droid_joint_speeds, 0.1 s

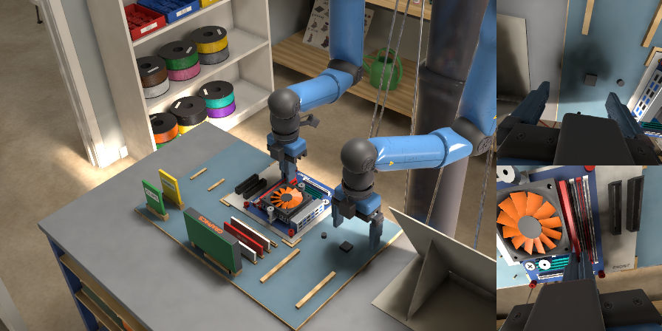R joints -10 -8 117 0 -110 10, 375 -162 78, 0 0 -100, 0 -100 0, 5. L joints -18 3 107 0 -110 18, 428 100 83, 0 0 -100, 0 -100 0, 94. Torso joints 790. Base. Camera 1231 686 1088, -51 -59 -63, -71 70 -9

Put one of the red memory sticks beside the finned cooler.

[0.03, 0.00, -0.06, 0.02, 0.05, -0.02, 1.00, 0.00, 0.02, -0.02, 0.00, 0.00, 0.00, 0.00, 0.000, 0.000, 0.000, 0.00]
